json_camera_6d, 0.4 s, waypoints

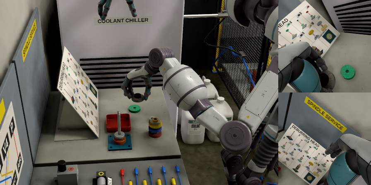R -92 -350 1735, 0 86 51, -97 12 -21, 119, tips 21 -14 152, 30 130 154, 6 130 155. L -5 10 1764, 0 86 51, 91 21 -35, 50, tips 21 -22 153, 30 -92 154, 5 -93 155. Camera 1033, 0 -86 -51
{"right": {"position": [-0.092, -0.350, 1.735], "rotation": [0.239, 0.494, -0.836, -0.971, 0.119, -0.207], "gripper": 0.119, "thumb": [0.021, -0.014, 0.152], "index": [0.030, 0.130, 0.154], "middle": [0.006, 0.130, 0.155]}, "left": {"position": [-0.005, 0.010, 1.764], "rotation": [0.404, -0.465, 0.788, 0.915, 0.207, -0.347], "gripper": 0.050, "thumb": [0.021, -0.022, 0.153], "index": [0.030, -0.092, 0.154], "middle": [0.005, -0.093, 0.155]}}

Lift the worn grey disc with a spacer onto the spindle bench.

{"right": {"position": [-0.092, -0.350, 1.735], "rotation": [0.239, 0.493, -0.837, -0.971, 0.119, -0.207], "gripper": 0.119, "thumb": [0.021, -0.014, 0.152], "index": [0.030, 0.130, 0.154], "middle": [0.006, 0.130, 0.155]}, "left": {"position": [0.036, 0.004, 1.876], "rotation": [0.489, -0.447, 0.749, 0.872, 0.252, -0.419], "gripper": 0.036, "thumb": [0.023, -0.036, 0.151], "index": [0.029, -0.083, 0.154], "middle": [0.005, -0.087, 0.154]}}
